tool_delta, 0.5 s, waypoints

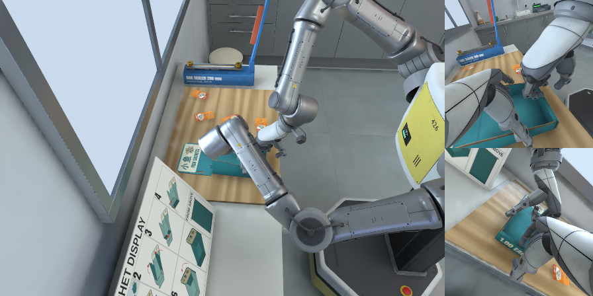R 140 872 696, 15 99 -2, -98 16 12, 18, tips 15 25 122, 18 71 120, 7 47 80, -11 43 71. L 63 870 699, 39 92 -5, -9 -1 -100, 86, tips 8 14 132, 17 -130 126, 7 -47 81, -11 -43 71. Base. Camera 932, -2 76 65, 100 3 0

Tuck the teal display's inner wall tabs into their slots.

R500492485502500499506t500501500i498510505m500500500r500501500 L517504458500500500497t501497501i508500500m500500500r500500501 B500500500
